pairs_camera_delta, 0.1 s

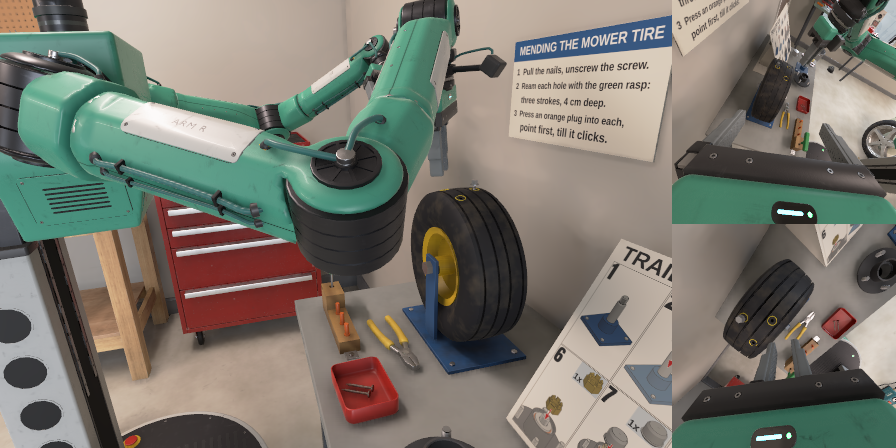R 168 -95 667, 17 91 37, -44 41 -80, 22. L 145 -264 924, 16 80 -57, -93 -6 -36, 110. Base. Camera 483, -6 -94 -32

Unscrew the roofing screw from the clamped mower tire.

R: position x=+35 y=-12 z=+19 rotation rx=-0.2 ry=+7.1 rz=+5.6 | L: position x=+0 y=+0 z=+0 rotation rx=+0.0 ry=+0.0 rz=+0.0 | base forward=+0 left=+0 turn_left=+0.0
